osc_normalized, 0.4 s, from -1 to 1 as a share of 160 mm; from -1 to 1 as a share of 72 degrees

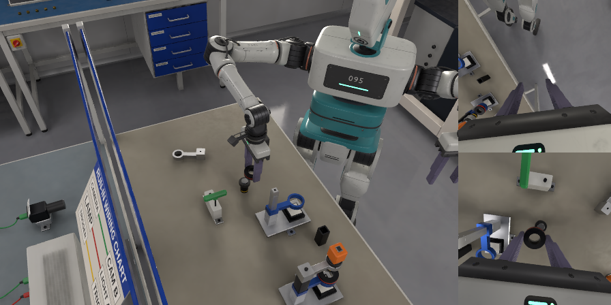R 465 -245 120, -1 0 -100, -72 -70 1, 56. L 421 310 290, 0 0 -100, -44 90 0, 60. Base. Camera 1303 -6 1135, -64 -25 -73, -37 93 1

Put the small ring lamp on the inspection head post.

[0.120, 0.567, 0.068, 0.000, 0.000, 0.000, 0.28, 0.000, 0.000, 0.000, 0.000, 0.000, 0.000, 0.06, 0.000, 0.000, 0.000]
